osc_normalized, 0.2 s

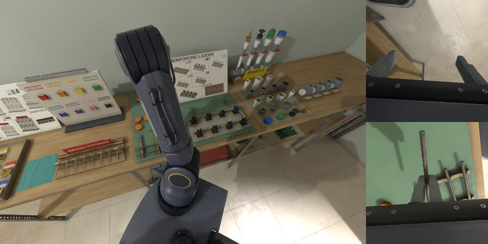R 274 -392 91, 0 0 -100, -41 91 0, 7. L 316 364 263, 0 0 -100, 0 100 0, 110. Base. Head -66 54. Camera 1 -66 745, 24 -53 -81, -91 -41 0

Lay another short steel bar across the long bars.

[-0.222, -0.199, 0.002, 0.005, -0.007, -0.234, 1.00, 0.000, 0.000, 0.000, 0.000, 0.000, 0.000, -1.00, 0.000, 0.000, 0.000, 0.000, 0.000]
